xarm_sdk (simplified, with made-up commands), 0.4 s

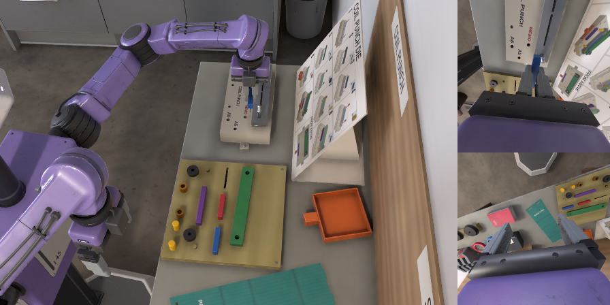R 346 -101 354, 0 1 -100, 1 100 1, 94. L 475 468 148, 0 -1 -100, 99 11 -1, 12. Base. Camera 677 -423 1148, -18 56 -81, 97 23 -6
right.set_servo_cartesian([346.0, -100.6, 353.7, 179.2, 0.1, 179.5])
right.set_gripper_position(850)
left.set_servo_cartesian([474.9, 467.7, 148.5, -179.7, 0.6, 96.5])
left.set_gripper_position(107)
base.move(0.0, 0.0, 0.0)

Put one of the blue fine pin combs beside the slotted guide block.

right.set_servo_cartesian([346.0, -100.5, 353.8, 179.2, 0.1, 179.5])
left.set_servo_cartesian([488.3, 537.2, 106.2, -179.9, 0.1, 96.6])
left.set_gripper_position(0)
base.move(-0.2, 0.0, 0.0)
